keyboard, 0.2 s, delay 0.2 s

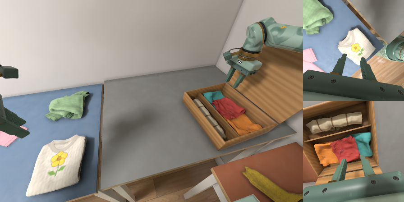R 376 341 454, 1 100 0, -31 1 95, 38. L -364 290 179, 5 100 8, 70 2 -71, 39. Base. Head -14 46. Camera 503, 0 72 70, 100 0 0

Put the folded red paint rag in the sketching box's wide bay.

R> a3 r18 s20 z4
